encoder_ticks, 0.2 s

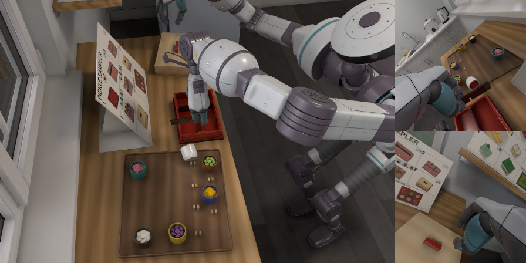R joints 37 68 45 116 58 -105 28, 541 -670 169, 6 -3 -100, 88 -48 6, 27, tips 22 34 153, 30 82 155, 6 82 154. L joints 153 3 -102 89 109 -109 152, 654 -150 130, -12 -11 -99, -27 -95 14, 0, tips 21 -47 152, 29 -67 154, 6 -67 154. Torso joints 279. Base. Camera 1027 670 1102, -27 -59 -76, -91 41 0
2464,2823,2559,3364,2709,852,2364,27,22,34,153,30,82,155,6,82,154,3794,2080,887,3061,3287,810,3782,0,21,-47,152,29,-67,154,6,-67,154,279,0,0,2048

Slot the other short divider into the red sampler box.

2464,2822,2559,3364,2709,853,2363,28,22,34,153,30,82,155,6,83,154,3790,2048,903,3069,3326,826,3833,0,23,-63,147,29,-56,150,6,-62,151,279,0,0,2048
